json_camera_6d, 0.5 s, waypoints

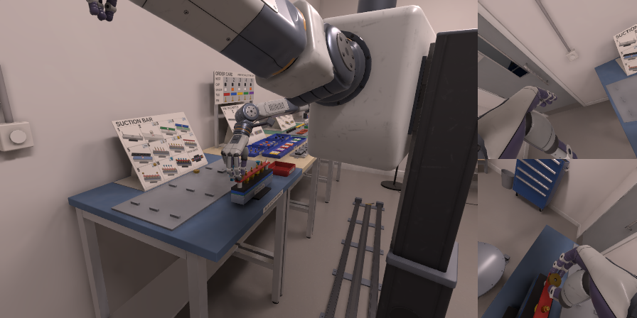R 3 54 883, 8 97 23, -52 24 -82, 18, tips 14 30 124, 24 63 126, 6 64 125, -10 41 57, -22 41 51. L -183 -260 454, -1 96 28, 98 6 -19, 96, tips 15 12 123, 21 -106 124, 4 -106 125, -13 -107 122, -28 -104 102. Base. Camera 1257, 1 -96 -28
{"right": {"position": [0.003, 0.054, 0.883], "rotation": [0.853, 0.053, -0.519, -0.515, 0.237, -0.824], "gripper": 0.018, "thumb": [0.014, 0.030, 0.124], "index": [0.024, 0.063, 0.126], "middle": [0.006, 0.064, 0.125], "ring": [-0.010, 0.041, 0.057], "little": [-0.022, 0.041, 0.051]}, "left": {"position": [-0.183, -0.260, 0.454], "rotation": [0.198, -0.276, 0.941, 0.980, 0.064, -0.187], "gripper": 0.096, "thumb": [0.015, 0.012, 0.123], "index": [0.021, -0.106, 0.124], "middle": [0.004, -0.106, 0.125], "ring": [-0.013, -0.107, 0.122], "little": [-0.028, -0.104, 0.102]}, "base": [0.000, 0.000, 0.000]}

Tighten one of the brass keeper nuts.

{"right": {"position": [0.004, 0.055, 0.883], "rotation": [0.363, 0.165, -0.917, -0.931, 0.096, -0.351], "gripper": 0.003, "thumb": [0.016, 0.047, 0.118], "index": [0.022, 0.052, 0.122], "middle": [0.006, 0.056, 0.122], "ring": [-0.010, 0.043, 0.056], "little": [-0.021, 0.041, 0.051]}, "left": {"position": [-0.184, -0.259, 0.454], "rotation": [0.198, -0.276, 0.941, 0.980, 0.063, -0.187], "gripper": 0.096, "thumb": [0.015, 0.012, 0.123], "index": [0.021, -0.106, 0.124], "middle": [0.004, -0.106, 0.125], "ring": [-0.013, -0.107, 0.122], "little": [-0.028, -0.104, 0.102]}, "base": [0.000, 0.000, 0.000]}
